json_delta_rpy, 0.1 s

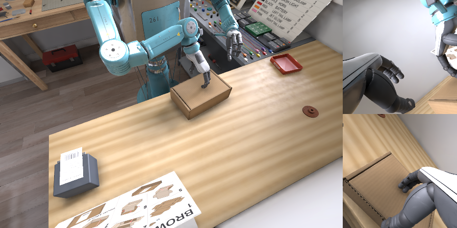R 456 9 836, -13 -1 -99, 98 11 -13, 77, tips 15 0 124, 21 93 125, 4 92 125. L 471 181 896, 68 -49 -55, -49 26 -83, 49, tips 15 -13 124, 21 -77 125, 4 -77 125. Base. Camera 867 -354 1369, -48 25 -84, 51 86 -4

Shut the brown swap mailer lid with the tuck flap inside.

{"right": {"position": {"x": -0.1, "y": 0.0, "z": -1.2}, "grip": 0.79, "index": {"index_x": 1.0, "index_y": 0.2, "index_z": 0.0}}, "left": {"grip": 0.48, "thumb": {"thumb_x": 0.3, "thumb_y": -1.0, "thumb_z": 0.0}}}
